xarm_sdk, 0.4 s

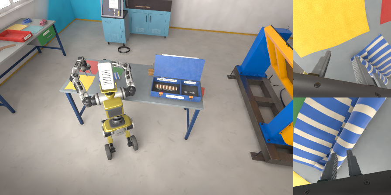R 526 -55 62, 0 -1 -100, -82 -57 0, 22. L 566 153 122, -9 -15 -98, 43 -90 10, 50. Base. Camera -1125 105 1386, 63 -27 -73, -37 -93 2
right.set_servo_cartesian([526.4, -55.4, 62.2, 179.9, -0.3, -55.1])
right.set_gripper_position(167)
left.set_servo_cartesian([565.8, 153.4, 122.5, 174.2, 8.4, 24.6])
left.set_gripper_position(386)
base.move(0.0, 0.0, 0.0)

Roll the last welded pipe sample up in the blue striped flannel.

right.set_servo_cartesian([508.1, -53.1, 62.5, 179.9, -0.2, -55.0])
left.set_servo_cartesian([565.8, 153.4, 122.4, 174.2, 8.4, 24.6])
